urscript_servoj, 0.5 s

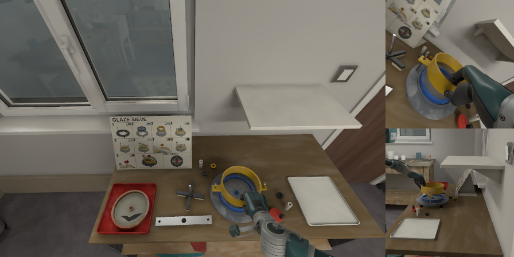R joints -9 62 -45 122 -27 -52 90, 380 -228 129, 28 -2 -96, 96 -6 28, 0, tips 16 38 123, 24 53 125, 6 54 125, -10 43 56, -22 42 51. Torso joints 857. Base. Camera 133 -9 821, 71 -3 -71, -4 -100 0
servoj([-0.1629, 1.0841, -0.7939, 2.1288, -0.4792, -0.9035, 1.5772])
rq_move(254)
set_thumb([0.016, 0.038, 0.123])
set_index([0.024, 0.053, 0.125])
set_middle([0.006, 0.054, 0.125])
set_ring([-0.010, 0.043, 0.056])
set_little([-0.022, 0.042, 0.051])
set_torso([0.857])
set_base([0.000, 0.000, 0.0000])

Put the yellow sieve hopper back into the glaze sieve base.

servoj([-0.1695, 1.0561, -0.7970, 2.0874, -0.5127, -0.8814, 1.5885])
rq_move(253)
set_thumb([0.023, 0.084, 0.092])
set_index([0.015, 0.021, 0.104])
set_middle([0.004, 0.028, 0.106])
set_base([0.000, 0.000, 0.0003])
